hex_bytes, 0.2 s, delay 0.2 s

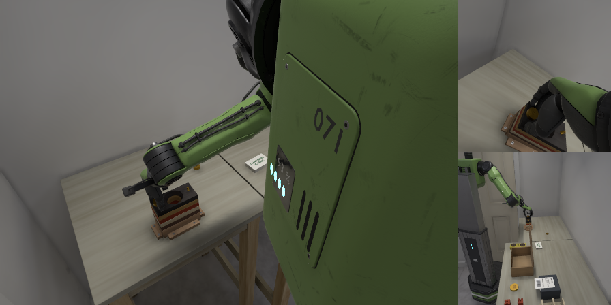R -202 561 506, 0 100 -1, -51 1 86, 36, tips 15 21 124, 24 72 125, 7 73 125, -10 40 66. Base. Camera 686, -1 62 78, 100 2 0

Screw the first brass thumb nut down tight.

7FC8077FF8197EF3B6A487FE8198007FA7F480880B7F37FA800800800800800800
